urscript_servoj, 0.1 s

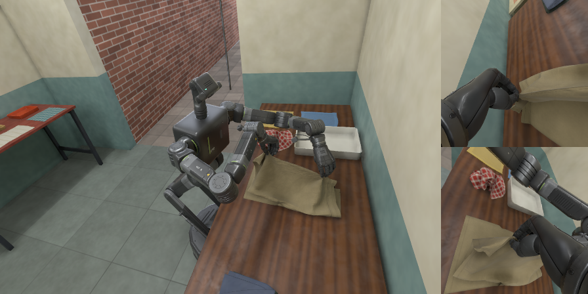R joints 94 21 -72 116 84 -74 16, 354 66 222, 6 -4 -100, 20 98 -3, 0, tips 16 47 121, 16 59 125, 3 54 124, -12 51 121, -28 53 109. L joints 79 26 -57 77 70 -72 -14, 620 82 168, 13 5 -99, -57 82 -3, 0, tips 15 -47 122, 17 -57 126, 3 -53 124, -12 -49 121, -28 -51 109. Torso joints 252. Base. Camera 761 -824 986, -50 64 -58, 83 54 -13
servoj([1.6397, 0.3618, -1.2502, 2.0193, 1.4708, -1.2831, 0.2816]) # right
rq_move(255) # right
set_thumb([0.016, 0.047, 0.121]) # right
set_index([0.016, 0.059, 0.125]) # right
set_middle([0.003, 0.054, 0.124]) # right
set_ring([-0.012, 0.051, 0.121]) # right
set_little([-0.028, 0.053, 0.109]) # right
servoj([1.3786, 0.4453, -1.0005, 1.3483, 1.2275, -1.2511, -0.2429]) # left
rq_move(255) # left
set_thumb([0.015, -0.047, 0.122]) # left
set_index([0.017, -0.057, 0.126]) # left
set_middle([0.003, -0.053, 0.124]) # left
set_ring([-0.012, -0.049, 0.121]) # left
set_little([-0.028, -0.051, 0.109]) # left
set_torso([0.252])
set_base([0.000, 0.000, 0.0000])

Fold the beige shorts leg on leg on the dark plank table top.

servoj([1.6499, 0.2672, -1.3090, 1.9876, 1.4129, -1.3027, 0.3243]) # right
set_thumb([0.019, 0.072, 0.107]) # right
set_index([0.020, 0.039, 0.117]) # right
set_middle([0.004, 0.047, 0.121]) # right
servoj([1.3174, 0.5230, -0.9844, 1.4094, 1.2660, -1.1743, -0.2616]) # left
set_thumb([0.019, -0.073, 0.107]) # left
set_index([0.019, -0.037, 0.117]) # left
set_middle([0.004, -0.046, 0.121]) # left
set_little([-0.027, -0.051, 0.109]) # left
set_base([0.000, 0.000, 0.0002])
